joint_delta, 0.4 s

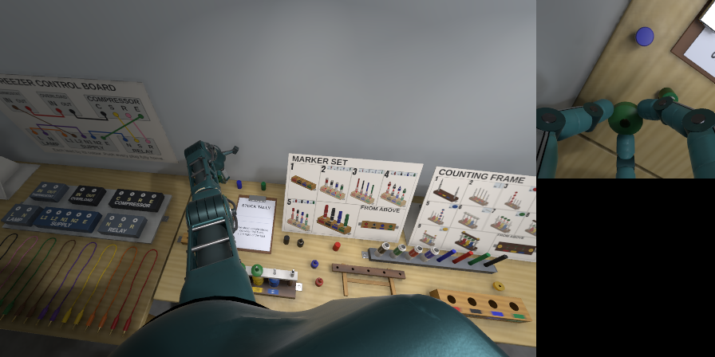R joints 16 51 34 -23 -45 -147, 672 -208 869, 6 -5 -100, -78 62 -8, 29, tips 0 -22 152, 19 11 152, -20 12 152. Torso joints 705. Base. Head -35 52. Camera 92 -43 1593, 50 -35 -79, -57 -82 0

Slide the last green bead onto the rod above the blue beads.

R500506479494514509485t500507498i492495497m508495497 T541 B500500500 E500500
